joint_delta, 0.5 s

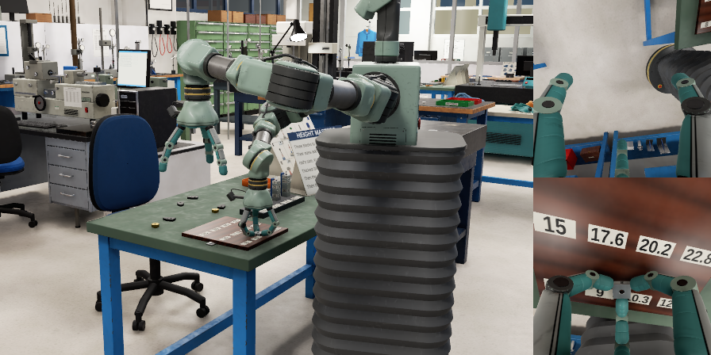R joints 75 14 -112 104 -135 82 21, 390 -20 -1, 0 0 -100, -62 -79 0, 25, tips 0 -22 132, 17 10 132, -17 10 132. L joints 113 71 -101 106 -122 121 -96, 424 420 304, 0 0 -100, 0 -100 0, 142, tips 0 82 147, 71 -41 147, -71 -41 147. Torso joints 435. Base. Camera -39 1744 582, 22 -95 -22, -97 -22 1

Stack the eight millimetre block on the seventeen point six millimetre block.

R525506510525515517501485t500502499i497498498m502499499 B500500500
